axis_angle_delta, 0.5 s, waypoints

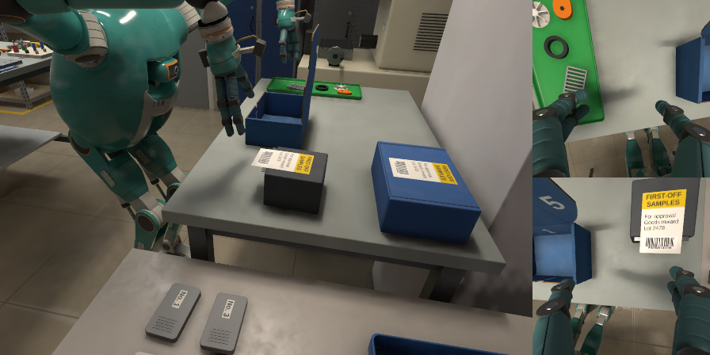R 552 -286 1000, 22 21 -95, 20 -97 -17, 126, tips 0 -75 146, 12 74 147, -12 74 147. L 487 248 993, 18 -10 -98, 0 -100 10, 93, tips 0 57 146, 12 -53 147, -12 -53 147. Base. Camera 822 -882 1246, -28 79 -54, 93 35 3

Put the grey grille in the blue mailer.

right position: 0.0 0.0 0.0; thumb: 0.0 -0.1 0.0; index: 0.0 0.0 0.0; middle: 0.0 0.0 0.0
left position: 1.1 8.1 -1.7; rotation: 0.43 0.52 -0.74 13.1; gripper: 6.6; thumb: 0.0 -1.4 0.0; index: 0.0 1.5 0.0; middle: 0.0 1.5 0.0
